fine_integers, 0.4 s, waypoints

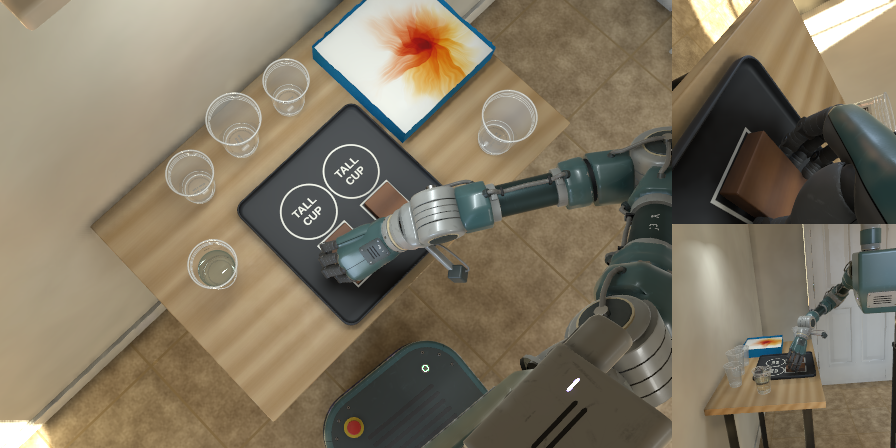R 382 -62 21, 39 4 -92, -4 100 2, 51, tips 15 10 125, 21 75 125, 4 76 125, -13 73 122, -27 72 109. Base. Camera 225 106 1224, 17 -15 -97, -62 -78 1
38217,-6193,2052,-508,27351,404,5120,1523,952,12451,2103,7511,12514,364,7633,12519,-1260,7266,12154,-2737,7199,10925,0,0,0

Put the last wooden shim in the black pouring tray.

38200,-6190,2551,-510,27394,367,5583,1532,771,12439,2104,7774,12508,358,7911,12514,-1263,7532,12163,-2737,7454,10925,1,2,2
